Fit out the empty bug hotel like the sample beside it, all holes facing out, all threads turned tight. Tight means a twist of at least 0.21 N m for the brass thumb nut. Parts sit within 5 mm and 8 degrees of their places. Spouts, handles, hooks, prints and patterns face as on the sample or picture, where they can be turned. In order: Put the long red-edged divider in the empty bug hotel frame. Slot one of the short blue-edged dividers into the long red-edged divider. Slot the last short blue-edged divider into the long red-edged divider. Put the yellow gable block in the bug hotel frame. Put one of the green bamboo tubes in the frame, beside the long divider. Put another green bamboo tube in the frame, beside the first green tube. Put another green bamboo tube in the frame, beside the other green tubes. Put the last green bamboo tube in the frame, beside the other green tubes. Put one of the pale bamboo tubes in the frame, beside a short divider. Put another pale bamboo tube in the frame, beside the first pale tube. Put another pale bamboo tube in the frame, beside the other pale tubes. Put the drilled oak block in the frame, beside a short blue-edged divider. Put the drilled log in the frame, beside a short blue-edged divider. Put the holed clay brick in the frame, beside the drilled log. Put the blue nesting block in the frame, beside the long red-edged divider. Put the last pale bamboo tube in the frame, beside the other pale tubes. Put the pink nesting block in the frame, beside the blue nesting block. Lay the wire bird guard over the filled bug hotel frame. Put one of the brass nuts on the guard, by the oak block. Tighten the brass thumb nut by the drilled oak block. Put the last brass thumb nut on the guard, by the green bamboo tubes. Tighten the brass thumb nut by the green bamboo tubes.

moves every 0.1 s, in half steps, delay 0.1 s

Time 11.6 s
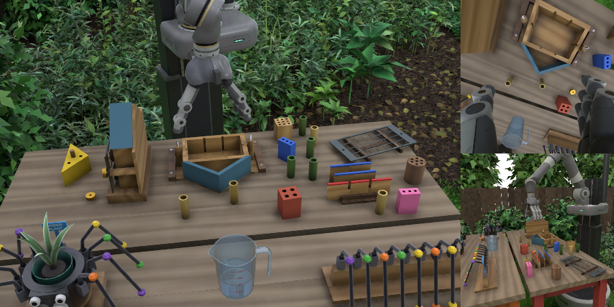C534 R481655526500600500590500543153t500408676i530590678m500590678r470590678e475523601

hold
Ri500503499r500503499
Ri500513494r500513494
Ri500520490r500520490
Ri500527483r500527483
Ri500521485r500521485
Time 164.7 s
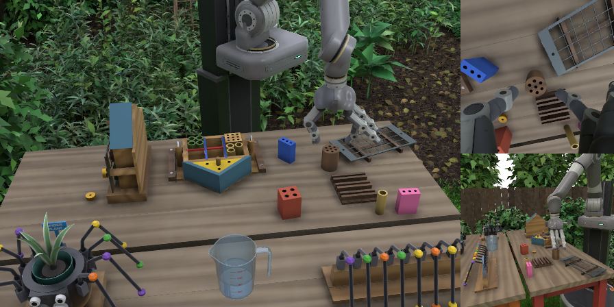C534 R567690552504600500599496484070t500453676i530624657m500545678r470625657e556548618

R500500500
hold
hold
R500516500t500505500m500495500
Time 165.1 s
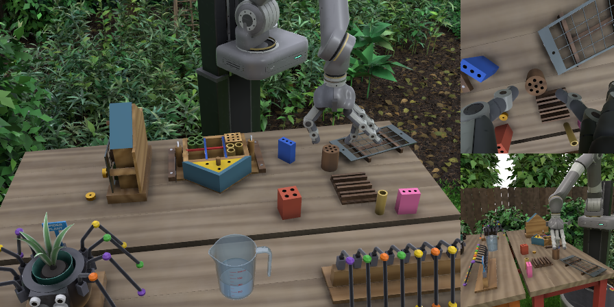C534 R567690552504600499599496484070t500453676i530624657m500545678r470625657e556548618

R500530500
R500532500t500505500m500495500
R500526500t500505500m500495500
R498518501t500505500m500495500
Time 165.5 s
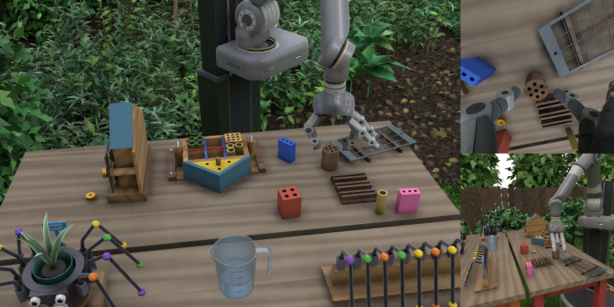C534 R567697552504600500599496485059t500458676i530624657m500540678r470625657e559551614

R500514500500502500500t500505500m500495500
Rt500505500m500495500
R500502500t500505500m500494500
Rt500505500m500494500
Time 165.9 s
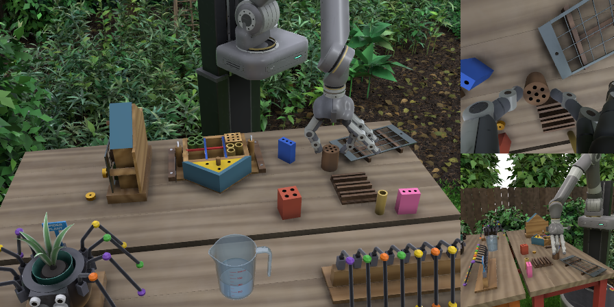C534 R567699552504600500599496484048t500463676i530624657m500534678r470625657e559552613

Rt500501500m500499500
Rt500505499i500498502m500492498r500498502
Rt500510497i500494505m500485495r500494505
R500498500t500513496i500493506m500480493r500493506
R497486499500502500500i500492506m500481494r500492506
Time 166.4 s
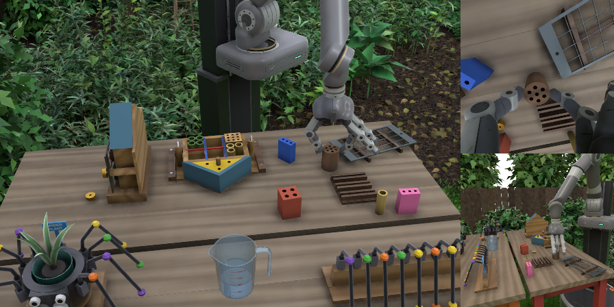C534 R567699552504600500599496484044t500464676i530621661m500532678r470621660e559551613

R493472500500506500500t500513497i500492506m500480495r500492506
R481462500500512500500i500492506r500492506
R468458499500522500500i500492505r500492505
R447452499500540500500i500492505r500492505e479476533
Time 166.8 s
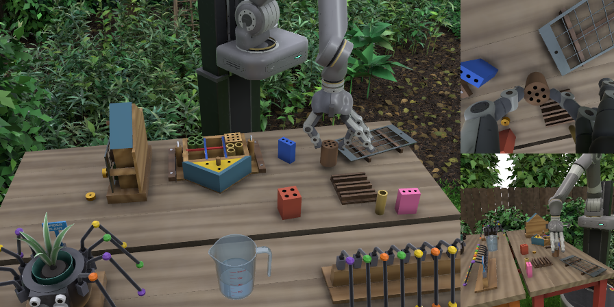C534 R564692552504600499597496477044t500465676i530611668m500532678r470612667e555547617

R425446502500556500500i500492505r500492505
R419446501500562500500i500492504r500492505
R419454501501562502500
R419470501501560502500
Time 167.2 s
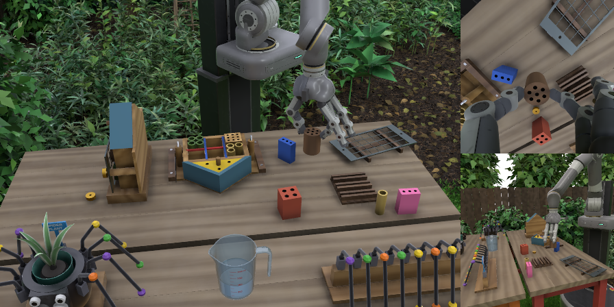C534 R548680552504600497579495438044t500465676i530601674m500532678r470602674e548542625

R419484501501560502500i500495502r500498501
R415490498501564502500e502502496
R413492499501564502500e508504490
R413494499501564502500e507506486
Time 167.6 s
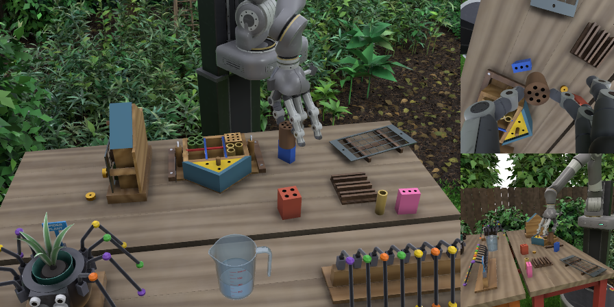C534 R529677552502600496541496409044t500465676i530596676m500532678r470599675e546541625

R412494500500566500500e508510480
R413496499500564500500
R413496499501564502500
R413498499501564502500
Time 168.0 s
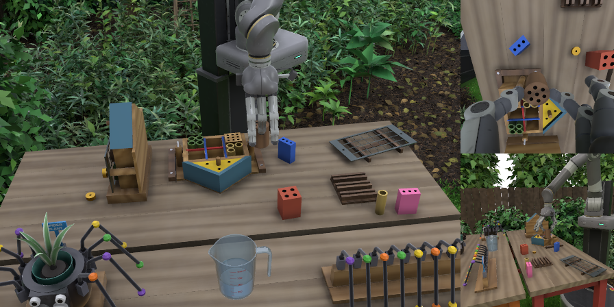C534 R509676552500600496491496400044t500465676i530595676m500532678r470599675e548544619

R413500499499564503500
R413502499499564503500
R413502499500564500500
R412500498500564500500e502536437
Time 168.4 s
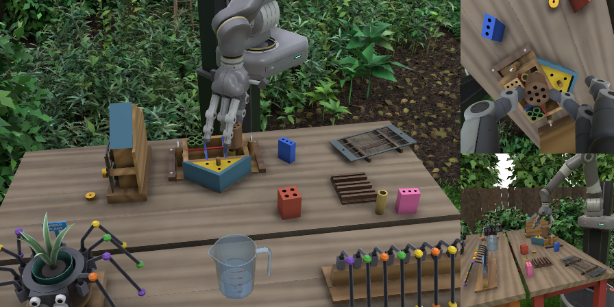C534 R490676551498600497444496417044t500465676i530595676m500532678r470599675e549550607

R413500499498564501500e500540435
R423504500499556503500e492538441
R435506500501548502500e488534448
R457512500500532500500e489528462
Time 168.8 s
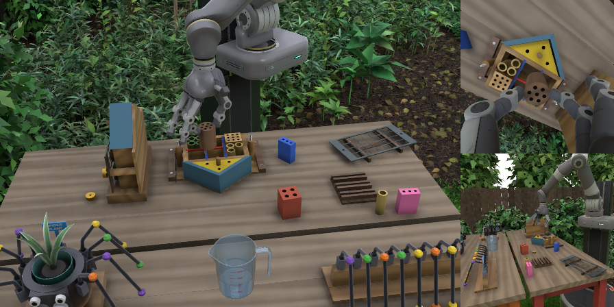C534 R472676551497600498412496452044t500465676i530595676m500532678r470599675e548558593

R477518501498518501500
R489518502498508501500
R494516502499504503500
R497510499
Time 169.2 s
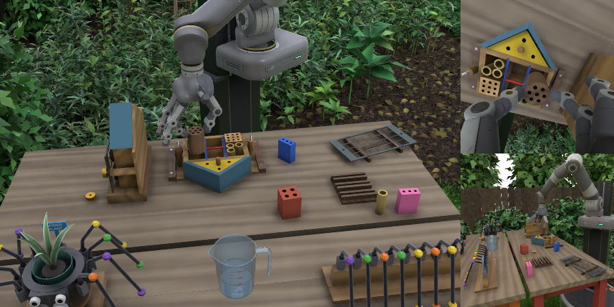C534 R466680551496600499407496464044t500465676i530595676m500532678r470599675e546562589

R502504499500500500500
hold
hold
hold
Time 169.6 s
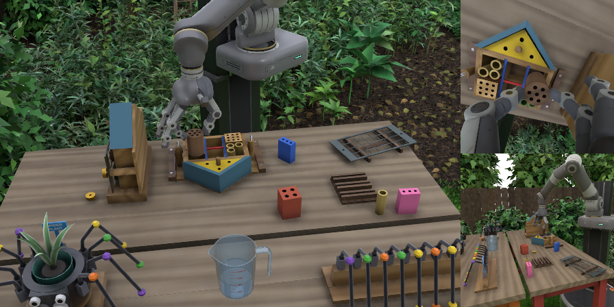C534 R466681551496600499407496465044t500465676i530595676m500532678r470599675e546562588

R500502500
R500506500499500498500
R500508500
R498510501
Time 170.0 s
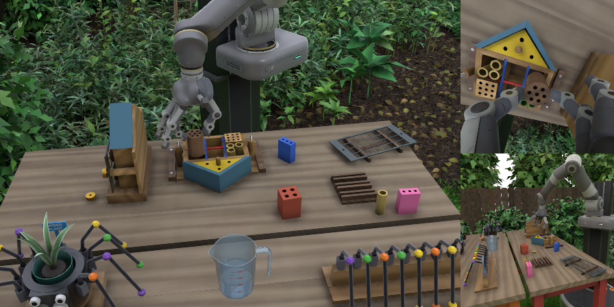C534 R466682551497600498407496464044t500465676i530595676m500532678r470599675e546562588

R498510501
R500510500
R500512500
R500512500
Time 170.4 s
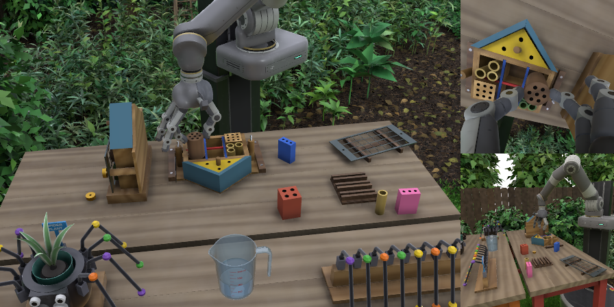C534 R466685551497600498407496465044t500465676i530595676m500532678r470599675e545563586

R500510500
R501510502
R501510502
R500510500
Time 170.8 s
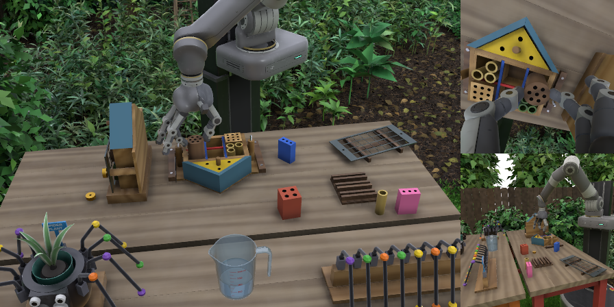C534 R466687551497600498407496465044t500465676i530595676m500532678r470599675e545564585

R499510498
R500510500
R500510500
R500510500
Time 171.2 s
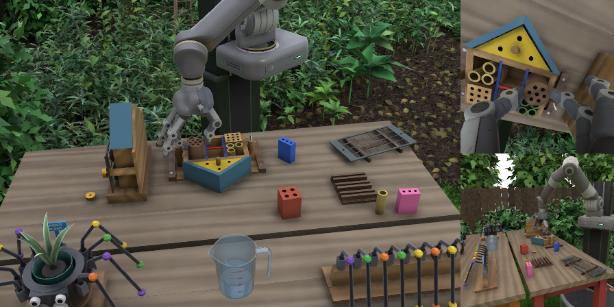C534 R466690551497600498407496464044t500465676i530595676m500532678r470599675e544565584

R500510500
R500510500
R500510500
R500510500
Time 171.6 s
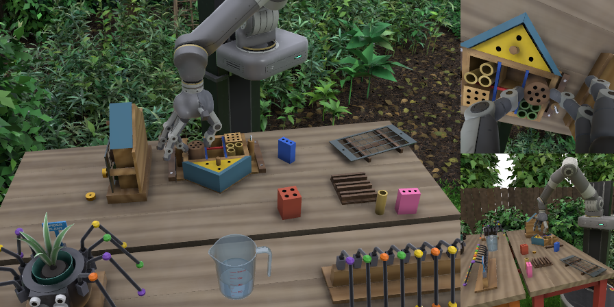C534 R466692551497600498407496464044t500465676i530595676m500532678r470599675e544567583

R500510500
R500510500
R501510502
R501510502
